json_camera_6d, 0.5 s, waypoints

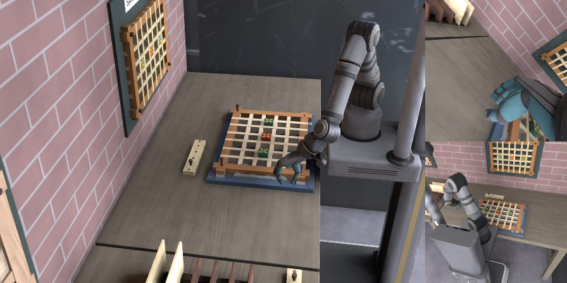R 239 126 1618, 2 84 54, -98 -8 16, 21, tips 12 23 104, 18 56 105, 3 56 105. Base. Camera 1072, -2 -84 -54
{"arm": {"position": [0.239, 0.126, 1.618], "rotation": [-0.178, 0.533, -0.827, -0.984, -0.080, 0.161], "gripper": 0.021, "thumb": [0.012, 0.023, 0.104], "index": [0.018, 0.056, 0.105], "middle": [0.003, 0.056, 0.105]}, "base": [0.000, 0.000, 0.000]}

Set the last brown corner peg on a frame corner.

{"arm": {"position": [0.066, 0.064, 1.724], "rotation": [-0.179, 0.532, -0.828, -0.984, -0.081, 0.160], "gripper": 0.021, "thumb": [0.012, 0.023, 0.104], "index": [0.018, 0.056, 0.105], "middle": [0.003, 0.056, 0.105]}, "base": [0.000, 0.000, 0.000]}
